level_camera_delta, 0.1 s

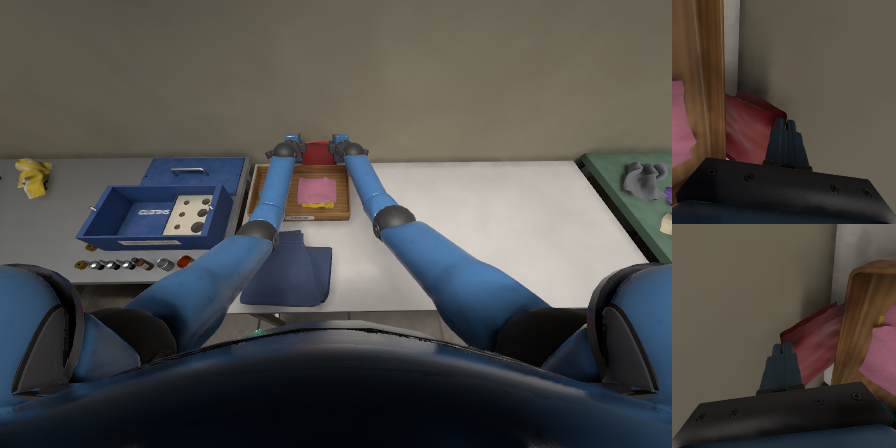R -13 637 747, -31 50 81, 1 85 -52, 2. L -152 639 750, 7 53 85, -4 -85 53, 3. Base. Head 0 60. Camera 821, 0 87 50, 100 0 0

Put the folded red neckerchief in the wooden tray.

R500503487498500500499 L499503487498500500497 B500500500 E500500
